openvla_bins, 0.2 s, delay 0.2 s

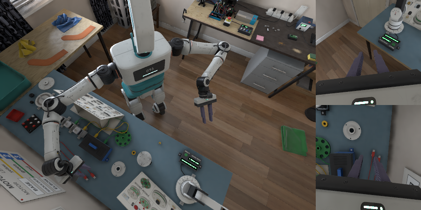R -428 393 832, 10 49 87, -61 72 -34, 36. L 325 101 922, 22 92 31, -95 28 -14, 36. Base. Camera 1100, 1 -42 -91

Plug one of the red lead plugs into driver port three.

123 145 151 133 122 131 72 128 128 128 128 128 128 72 128 128 128
